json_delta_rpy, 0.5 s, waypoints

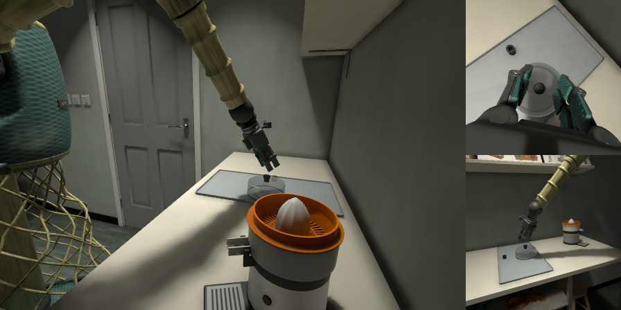R 932 -186 996, 51 3 -86, 4 -100 -1, 50. Base. Camera 611 -895 1233, 24 94 -26, 97 -24 2

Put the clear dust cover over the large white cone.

{"arm": {"position": {"x": 0.5, "y": 1.7, "z": -46.0}}}
